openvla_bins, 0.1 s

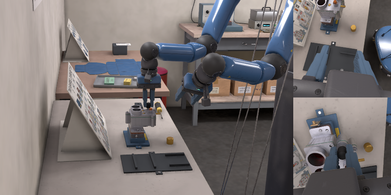R 8 26 1931, -2 95 30, 99 -2 13, 17. L 140 3 1655, -33 48 81, 94 21 26, 50. Base. Camera 746, 2 -95 -30

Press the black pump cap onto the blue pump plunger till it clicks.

128 130 129 128 128 128 1 128 128 128 128 128 128 136 128 128 128
